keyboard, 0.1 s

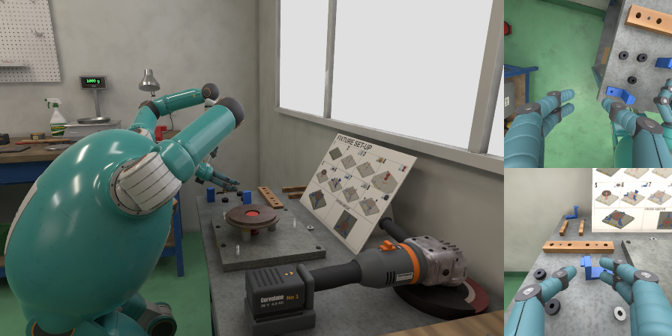R -75 358 1112, 85 47 23, 27 -3 -96, 33, tips 0 -25 145, 12 24 146, -12 25 147. L -169 269 1319, 0 100 -1, 38 -1 -92, 39, tips 0 29 146, 12 -27 147, -12 -28 147. Base. Camera 455, 0 26 97, 100 1 0

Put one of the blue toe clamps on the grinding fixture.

R> d4 r3 s1 e5 j3 z6
